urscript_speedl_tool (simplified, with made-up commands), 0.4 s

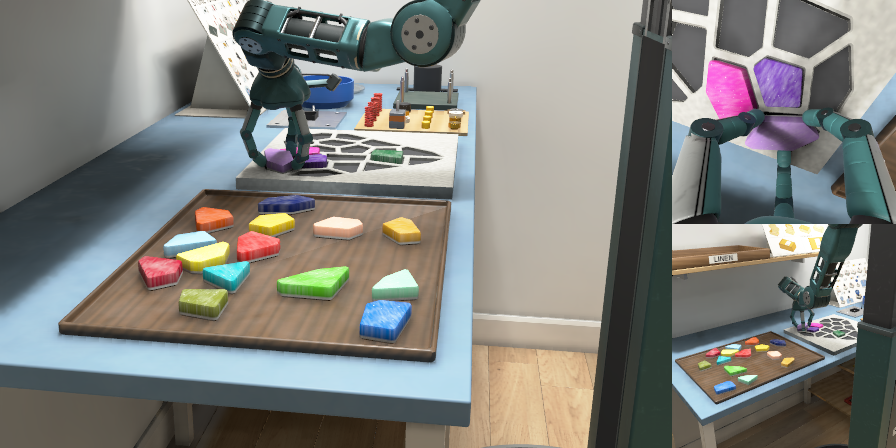R -88 355 1409, 3 99 10, -30 11 -95, 53, tips 0 -35 152, 29 17 153, -31 18 153. Base. Camera 395, 0 32 95, 100 0 0

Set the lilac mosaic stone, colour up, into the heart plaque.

speedl(in_tool([-0.001, 0.000, 0.007, 0.00, 0.00, 0.00]), a=5)
rq_move(188)
set_thumb([0.000, -0.004, 0.001])
set_index([0.003, 0.003, 0.001])
set_middle([-0.002, 0.002, 0.000])
set_base([0.000, 0.000, 0.000])
